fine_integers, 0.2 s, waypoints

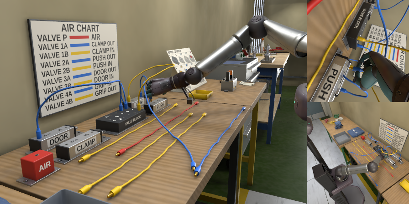R 773 -17 86, 82 -39 -42, 43 90 0, 3, tips 17 34 106, 20 58 109, 6 45 62, -10 43 55, -22 42 50. Base. Camera 167 1091 366, 45 -86 -24, -89 -46 -2
77292,-1738,8621,4421,19679,-2883,272,1681,3379,10640,2019,5777,10867,621,4525,6233,-1032,4321,5514,-2227,4237,5008,0,0,0

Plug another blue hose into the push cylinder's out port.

77289,-1734,8632,4427,19687,-2875,0,1860,4172,10272,2046,4892,10349,621,4476,6271,-1019,4326,5572,-2186,4243,5000,19,5,-1
